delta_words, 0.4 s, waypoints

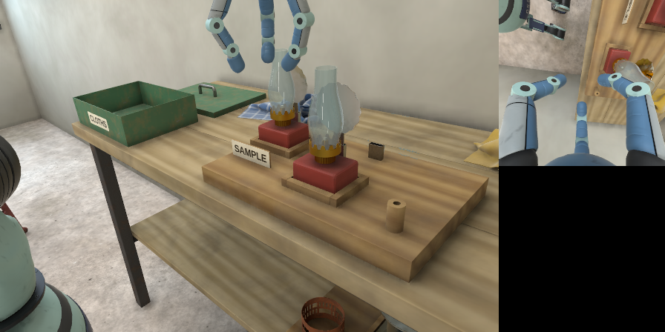R 12 89 486, -1 100 -1, 93 1 36, 54, tips 0 -35 147, 31 18 146, -30 17 147. Base. Camera 370, -4 44 90, 100 8 0

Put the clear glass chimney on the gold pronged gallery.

done
